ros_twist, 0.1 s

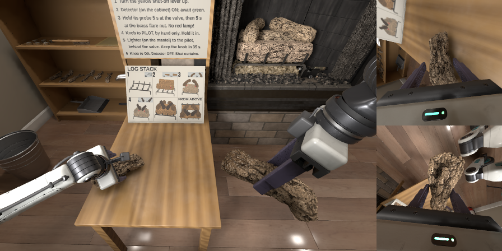R 388 -142 740, 10 30 -95, -84 53 8, 65. L 538 326 505, 58 14 -80, -64 -54 -55, 89. Base. Head 6 40. Camera 155 8 1067, 76 8 -64, 10 -100 0

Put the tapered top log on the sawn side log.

right_twist: {linear: {x: 0.000, y: 0.000, z: 0.000}, angular: {x: 0.00, y: 0.00, z: 0.00}}
right_gripper: {position: 0.055}
left_twist: {linear: {x: 0.000, y: 0.000, z: 0.000}, angular: {x: 0.00, y: 0.00, z: 0.00}}
left_gripper: {position: 0.089}
cmd_vel: {linear: {x: 0.000, y: 0.000}, angular: {z: 0.00}}
head: {pan: 0.00, tilt: 0.00}
